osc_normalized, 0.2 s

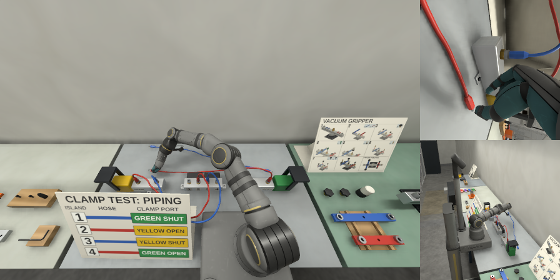R 402 449 44, 7 63 -77, -99 12 1, 16, tips 13 19 104, 13 59 105, 5 36 62. Base. Camera 18 160 700, 66 0 -75, -1 -100 0

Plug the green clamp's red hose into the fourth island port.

[0.001, 0.003, -0.004, 0.000, 0.000, 0.000, 0.60, 0.000, 0.000, 0.000, 0.000, 0.000, 0.000, 0.000, 0.000, 0.000, 0.000, 0.000, 0.000]
